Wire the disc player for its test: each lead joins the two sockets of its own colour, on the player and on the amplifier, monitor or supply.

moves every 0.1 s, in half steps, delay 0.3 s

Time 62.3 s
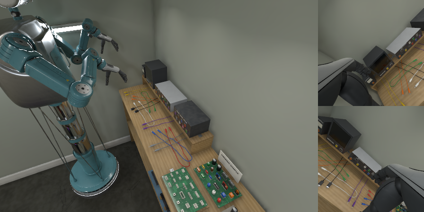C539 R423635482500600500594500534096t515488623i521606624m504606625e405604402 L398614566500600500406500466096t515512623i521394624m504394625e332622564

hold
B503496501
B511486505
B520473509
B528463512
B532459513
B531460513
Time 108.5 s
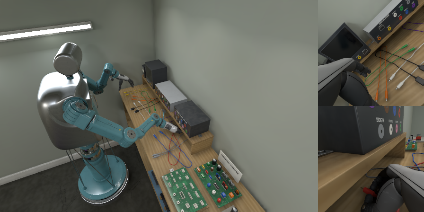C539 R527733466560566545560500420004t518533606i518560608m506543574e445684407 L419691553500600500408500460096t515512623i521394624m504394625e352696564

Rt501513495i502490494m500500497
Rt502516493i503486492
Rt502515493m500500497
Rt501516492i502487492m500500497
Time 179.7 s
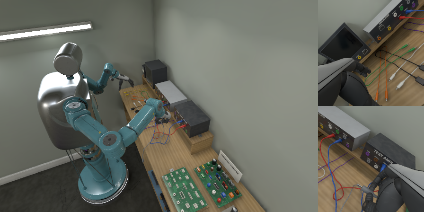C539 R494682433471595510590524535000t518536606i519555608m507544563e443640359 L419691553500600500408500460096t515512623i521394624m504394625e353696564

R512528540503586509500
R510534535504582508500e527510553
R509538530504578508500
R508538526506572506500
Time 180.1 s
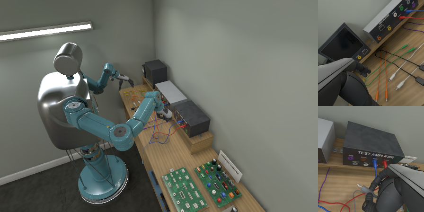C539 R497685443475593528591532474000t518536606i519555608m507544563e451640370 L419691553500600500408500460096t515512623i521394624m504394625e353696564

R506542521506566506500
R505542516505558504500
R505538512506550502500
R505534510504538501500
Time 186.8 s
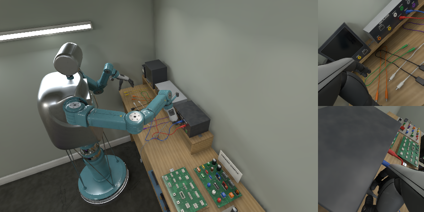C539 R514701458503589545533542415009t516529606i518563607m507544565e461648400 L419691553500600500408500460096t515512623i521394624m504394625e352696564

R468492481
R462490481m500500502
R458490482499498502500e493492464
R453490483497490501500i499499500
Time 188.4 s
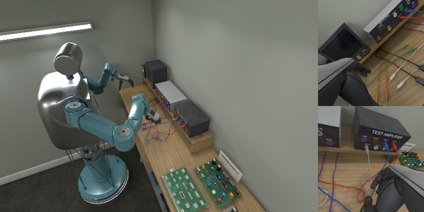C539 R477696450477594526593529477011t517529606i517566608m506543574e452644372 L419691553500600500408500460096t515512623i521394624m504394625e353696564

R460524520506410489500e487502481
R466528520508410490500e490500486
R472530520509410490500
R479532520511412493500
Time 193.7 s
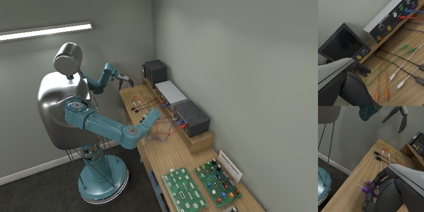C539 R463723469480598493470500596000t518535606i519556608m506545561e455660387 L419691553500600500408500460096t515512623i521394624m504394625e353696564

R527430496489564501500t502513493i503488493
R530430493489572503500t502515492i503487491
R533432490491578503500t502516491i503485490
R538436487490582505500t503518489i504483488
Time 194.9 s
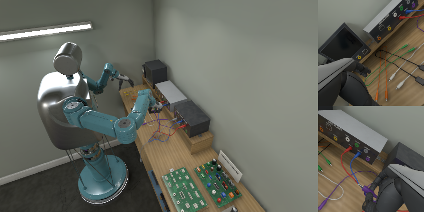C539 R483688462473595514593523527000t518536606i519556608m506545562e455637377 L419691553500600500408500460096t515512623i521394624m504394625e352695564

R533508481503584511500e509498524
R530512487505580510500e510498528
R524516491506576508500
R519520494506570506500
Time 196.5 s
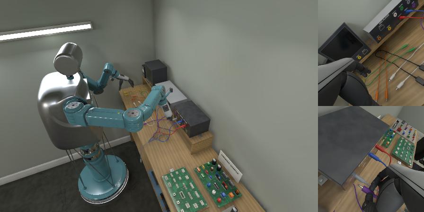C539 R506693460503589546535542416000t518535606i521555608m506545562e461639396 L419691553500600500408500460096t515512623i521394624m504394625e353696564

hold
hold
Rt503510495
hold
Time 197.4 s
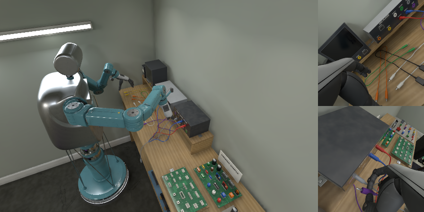C539 R506693460502589545532542415000t517535606i525554607m506545562e461639396 L419691553500600500408500460096t515512623i521394624m504394625e353696564

R496500501491520520500t504515492i498487491
R494500498497508510500t504517490i500485489
R496500499499502502500i503486491
R499500497t502512494i502490494m500500499
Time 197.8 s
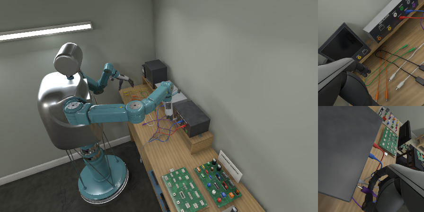C539 R506693461492592538504538408000t519535606i521555608m506545562e462638410 L419691553500600500408500460096t515512623i521394624m504394625e353696564

Rt501510496i502492496
hold
R502500501501498498500m500500501
R510498503507468484500i501490494
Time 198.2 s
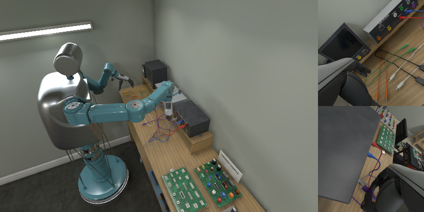C539 R505693460491592537501537407000t521535606i519555608m506545562e462638411 L419691553500600500408500460096t515512623i521394624m504394625e353696564

R518496504515430467500
R518494504512436468500t500510494i500489493
R513498504507468484500t501513493i501487492
R513500506503490497500i500487491
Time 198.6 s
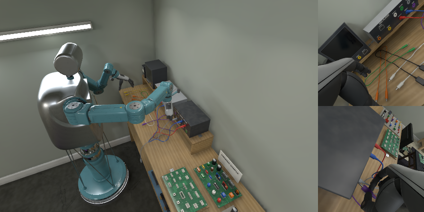C539 R507693461492592539518540410000t521535607i520556608m506545563e462638409 L419691554500600500408500460096t515512623i521394624m504394625e353696564

R513500506500498500500t501510495i497489492
R509500505i500491494
Ri501490494
Rt501513493i501487491
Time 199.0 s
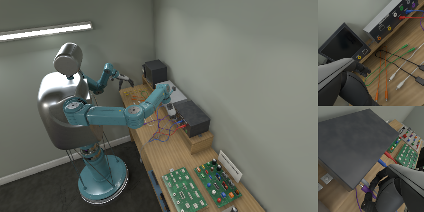C539 R510693462493591541543540419000t520535606i519555608m506545563e462639401 L419691553500600500408500460096t515512623i521394624m504394625e353696564

Rt501510495i502491495
hold
R504500501
R508498502i502491494e500492506
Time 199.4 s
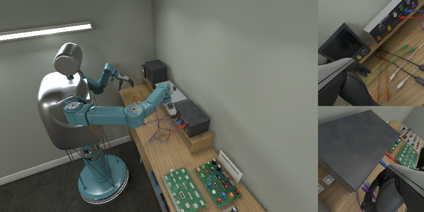C539 R510693462493591541542540419000t520535606i519555608m506545563e462639403 L419691553500600500408500460096t515512623i521394624m504394625e353696564

R513498506t501512494i502489493
R515498507t501514493i502487491
R516498509t501516491i502485489
R518498510t502517490i503483488
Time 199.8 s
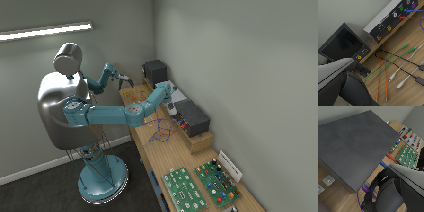C539 R511692462493591541542540419000t520535606i520556608m506545563e462638403 L419691553500600500408500460096t515512623i521394624m504394625e353696564

R518498510t503519488i504482486
R516498509t504520488i504481486
hold
Rt502520487
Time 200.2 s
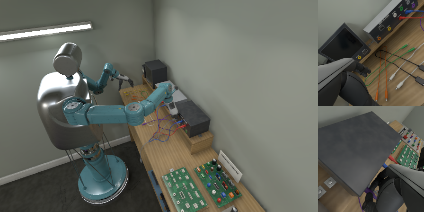C539 R513692463493591541542540418000t518536606i519556608m506545563e462638405 L419690553500600500408500460096t515512623i521394624m504394625e353696564

hold
Rt502517489i504483488
R505498504t501507496i501492496
R497500501500500500500t501500500i500499500
R496500501t501499500i500501500
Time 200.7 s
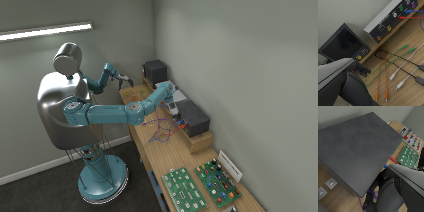C539 R514693463493591541542540418000t517536606i519556608m506545563e462638406 L419690553500600500408500460096t515512623i521394624m504394625e353696564

R497500501t501498500i500502500
Rt500498500i500502499
R498500499t500495501i500504499
R497494495t499493500i499509499m500499505
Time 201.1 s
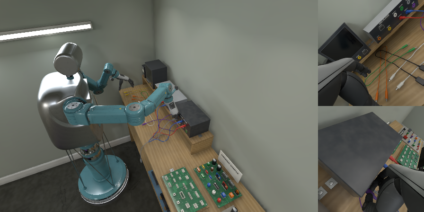C539 R513693463494591541542540418002t518535607i518558609m506545563e462638405 L419691553500600500408500460096t515512623i521394624m504394625e353696564

R495484490t500495500i499507499m500499506
R492482487t500498500m500500506
R487486487i499500500m500500506
R482490490498492499500i500499500m500499505
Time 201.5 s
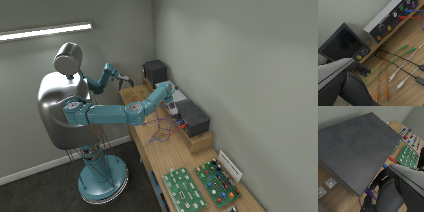C539 R513692463493591541542540418010t517529607i518564608m506544565e462638405 L419691553500600500408500460096t515512623i521394624m504394625e353696564

R480492491498482499500m500499504
R475494492496468499500m500500502
R471494493495458496500
R466498500496446494500m500500501e493492462
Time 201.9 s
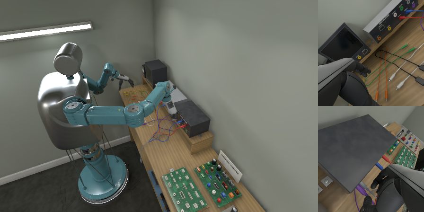C539 R510689460492591540545539420012t518528607i517566608m506544572e462636401 L419691553500600500408500460096t515512623i521394624m504394625e353696564

R465502503496438494500e493492464
R461508508496430492500e492500466
R458514514497426491500e491506463
R454522519499422491500e492510468
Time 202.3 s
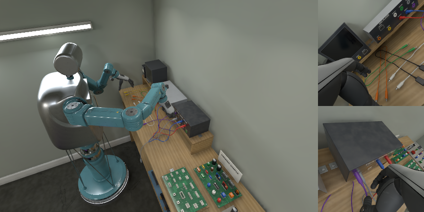C539 R503688459483593533570535438011t518528607i517566608m506544574e461636394 L419691553500600500408500460096t515512623i521394624m504394625e353696564

R453526522501418492500e492512472
R451530528503414490500e492516474
R450536530504412489500e492520479
R450542532506410489500e493522483
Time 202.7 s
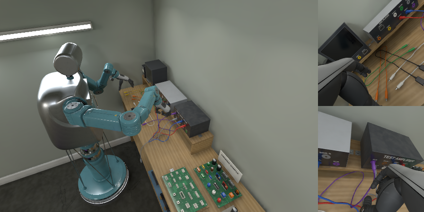C539 R494692462475595519595528483011t518528607i517566608m506543574e459636387 L419691553500600500408500460096t515512623i521394624m504394625e352696564

R451546533508410490500e495526490
R451548533511410493500e496526494
R454548531511412493500
R457548528512414495500
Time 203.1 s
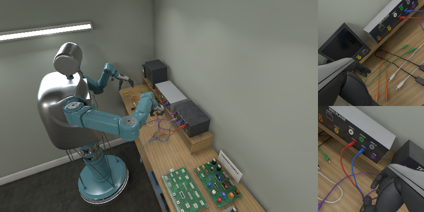C539 R483699468475597505587520545011t518528607i517566608m506543574e458640383 L419691553500600500408500460096t515512623i521394624m504394625e352695564

R458550524511416497500
R464548520511420499500
R468546515511422499500
R472540510510428501500
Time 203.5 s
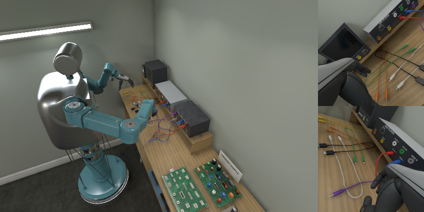C539 R474710474478598498544512589011t518528607i517566608m506543574e457646384 L419691553500600500408500460096t515512623i521394624m504394625e352695564

R473538506510434501500
R477532505508442502500
R480528502506448502500
R485524499504462501500
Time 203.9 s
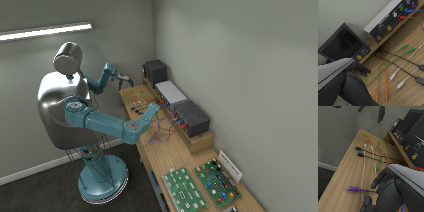C539 R467719477480598494492505600011t518528607i517566608m506543574e457654390 L419691553500600500408500460096t515512623i521394624m504394625e352695564

R489520496504478501500e501508515
R492512498
R498504499
hold
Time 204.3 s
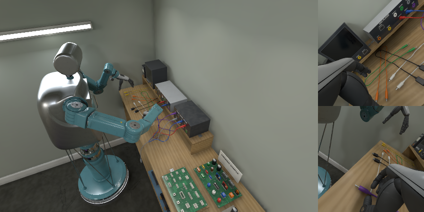C539 R464725477481598492461500592011t518528607i517566608m506543574e457660397 L419691553500600500408500460096t515512623i521394624m504394625e352695564

hold
R491514516500492500500
R480528529500486500500
R483534526498488499500
R492532512
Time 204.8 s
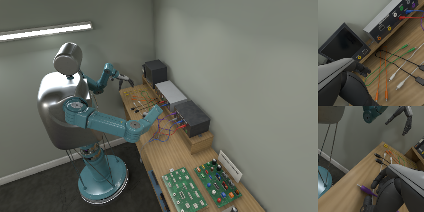C539 R463725477481598492459500591011t518528607i517566608m506543574e457660397 L419691553500600500408500460096t515512623i521394624m504394625e353696564

R499524504
R500516500t500503499i500497500
R500508500t500505499i501495500
hold
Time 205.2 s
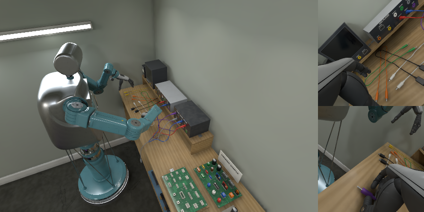C539 R460732481482598490453501588011t518528607i517566608m506543574e457664404 L419691553500600500408500460096t515512623i521394624m504394625e352696564

Ri501495500
Ri500495500
hold
R501504498t500502501i500496501
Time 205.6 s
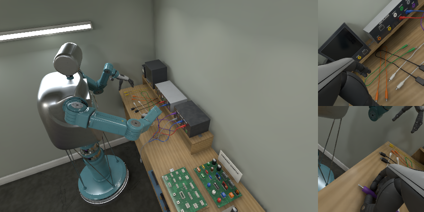C539 R460733481482598490453500588006t518532606i518562607m506543574e456665405 L419691553500600500408500460096t515512623i521394624m504394625e352696564

Rt500499500i500500501
Rt500506497i501494497m500500499
Rt502514492i503487491m500500497
Rt502519489i504482488
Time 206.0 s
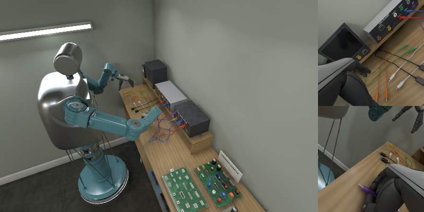C539 R460733481482598490453500588002t518533606i518558608m506543574e456665405 L419691553500600500408500460096t515512623i521394624m504394625e352696564

Rm500500497
Rt502518490i504483489m500500497
Rm500500497
Rm500500497
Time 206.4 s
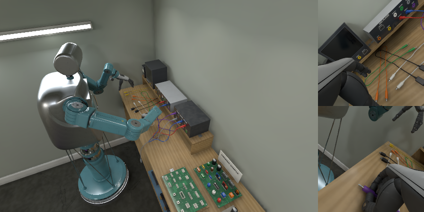C539 R460734481482598490453500588000t518536605i519556606m506543572e456665405 L419691553500600500408500460096t515512623i521394624m504394625e352696564

Ri504482489m500500497
hold
R501496498m500500497
R501490498
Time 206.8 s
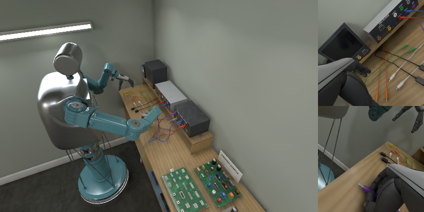C539 R460734481482598490453500588000t518536605i519556607m506543568e456665405 L419691553500600500408500460096t515512623i521394624m504394625e353696564

R502480501t502516490i504484489m500500497
R501472503t501513493i503487492m500501498
R503466503t501508496i502491495m500501498
R506460502500502500500t501507496i502492495
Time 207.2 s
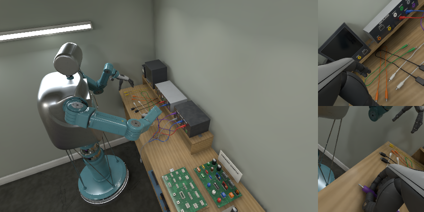C539 R460733481482598490453500588000t518536605i519556607m507544565e456665404 L419691553500600500408500460096t515512623i521394624m504394625e353696564

R508454502500512500500m500501499
R510448503498526499500t501508496e509464473
R512442502494540498500
R515438501492550498500t501509496i501491495
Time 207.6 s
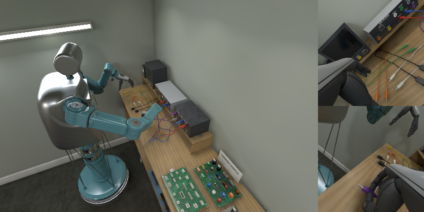C539 R461726481482598490453501588000t518535605i519556608m507544563e457662403 L419691553500600500408500460096t515512623i521394624m504394625e353696564

R516438501492560499500t501511494i501489493
R521438501492566499500t502513493i502487492m500500501
R523438499491572501500t502515492i501485490
R525438500491578501500t503517490i502484489e502442480
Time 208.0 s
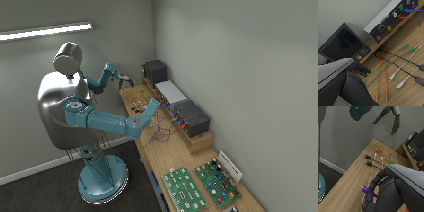C539 R463714482481598491478504597000t518535605i520556607m506545562e459653397 L419691553500600500408500460096t515512623i521394624m504394625e352695564

R528444499491584503500t503519489i504483488
R530448499490586505500
R531458495491590510500
R531464495491592510500
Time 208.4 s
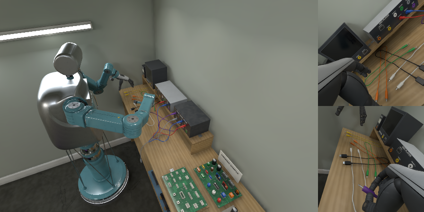C539 R468701482478597496528511595000t518536605i519555607m506545563e460643390 L419691553500600500408500460096t515512623i521394624m504394625e352695564

R531474495492592510500e505472523
R531480495494592511500
R530492493496592511500
R527498494498592512500
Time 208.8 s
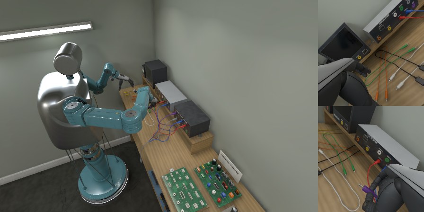C539 R474692481473596505578519559000t518536605i519556607m506545563e460635391 L419691553500600500408500460096t515512623i521394624m504394625e352695564

R525508494500590513500e504498533
R523516495503586511500e503502535
R520522498503582509500e503510535
R517526499506578508500e503516535
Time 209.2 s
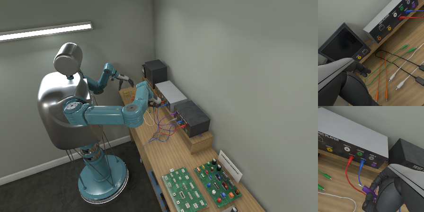C539 R480689481473594521596528499000t518536605i519556607m506545563e461633398 L419691553500600500408500460096t515512623i521394624m504394625e353696564

R515526501506572506500
R512528502506566506500
R510528503504560506500
R510528503505552504500
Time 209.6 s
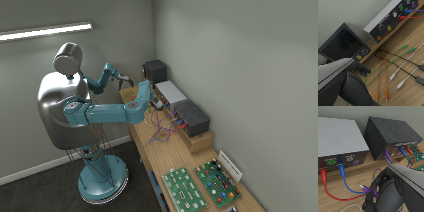C539 R485693481483591537577536446000t518536605i519556607m506545563e462634405 L419691553500600500408500460096t515512623i521394624m504394625e353696564

R507524504504538501500
R507520504504526501500t503516491i504484489
R522512511t502512494i503487492m500500499
R537504516500504500500t501508496i502491494m500500498
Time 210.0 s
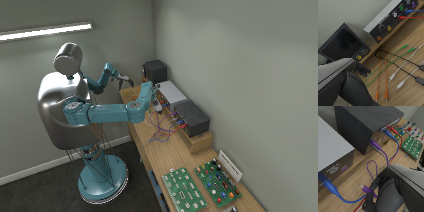C539 R488699481498589545545541421000t518536605i519556607m506545563e462639410 L419691553500600500408500460096t515512623i521394624m504394625e353696564

R535500516t501507497i502492495m500500499
R522500511t501508496i502491494e498494518
R511500506t501508497i502491495
R504500501501500498500i501492495m500500501
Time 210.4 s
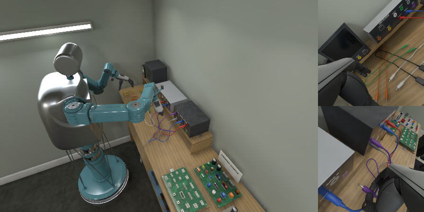C539 R492702483503589546535542416000t518536605i519556607m506545562e462641414 L419691553500600500408500460096t515512623i521394624m504394625e353696564

hold
hold
hold
R511498504499504504500
